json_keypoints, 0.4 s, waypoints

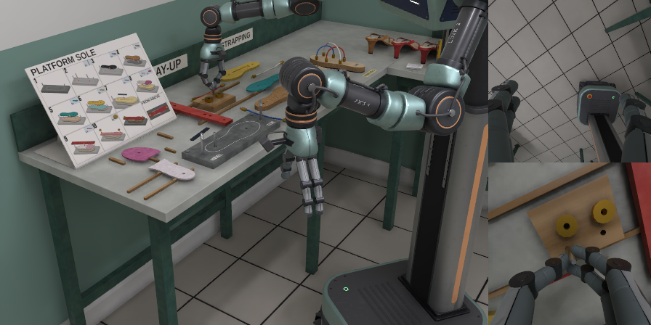R 455 -610 856, 7 9 -99, 96 26 9, 0, tips 0 -6 145, 12 10 147, -12 3 144. L 528 333 972, 0 0 -100, 0 -100 0, 126, tips 0 75 145, 12 -74 147, -12 -74 147. Base. Camera 942 1284 1584, -26 -84 -47, -95 31 -2
{"right": {"points": [447.3, -621.1, 975.4, 445.8, -612.4, 855.3, 465.0, -607.2, 857.1], "thumb": [0.0, -6.3, 145.1], "index": [11.5, 9.9, 147.3], "middle": [-11.5, 2.7, 144.2]}, "left": {"points": [528.2, 332.8, 1091.8, 528.0, 259.8, 971.8, 527.9, 405.9, 971.8], "thumb": [0.0, 75.1, 145.4], "index": [11.5, -74.1, 146.5], "middle": [-11.5, -74.1, 146.5]}, "base": [0.0, 0.0, 0.000]}

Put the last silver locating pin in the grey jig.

{"right": {"points": [447.1, -621.0, 991.3, 445.5, -612.4, 871.2, 464.9, -607.1, 873.0], "thumb": [0.0, 4.3, 140.2], "index": [11.5, -4.7, 141.3], "middle": [-11.5, -1.2, 142.8]}, "left": {"points": [528.0, 332.8, 1091.9, 527.9, 259.7, 971.9, 527.8, 405.8, 971.9]}}
